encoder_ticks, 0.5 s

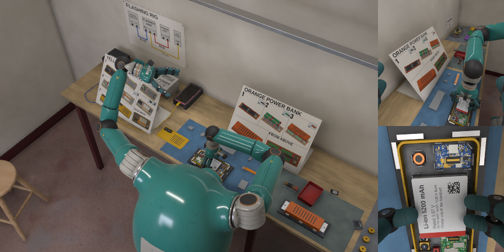R joints 84 18 -75 92 74 -88 -83, 382 71 27, 2 0 -100, -99 14 -2, 48, tips 0 -33 130, 12 32 132, -12 32 132. L joints 44 64 19 91 -54 92 -130, 440 308 422, 24 -93 -30, -97 -24 -4, 126, tips 0 75 145, 12 -74 147, -12 -74 147. Torso joints 478. Base. Camera -651 -401 1609, 57 33 -75, 47 -88 -3
3005,2258,1192,3090,2893,1052,1108,48,0,-33,130,12,32,132,-12,32,132,2548,2778,2267,3082,1431,3095,570,126,0,75,145,12,-74,147,-12,-74,147,478,0,0,2048

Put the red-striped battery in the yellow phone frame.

3001,2257,1188,3087,2889,1056,1107,33,0,-27,128,12,27,130,-12,27,131,2548,2778,2267,3082,1431,3096,570,126,0,75,145,12,-74,147,-12,-74,147,478,0,0,2048
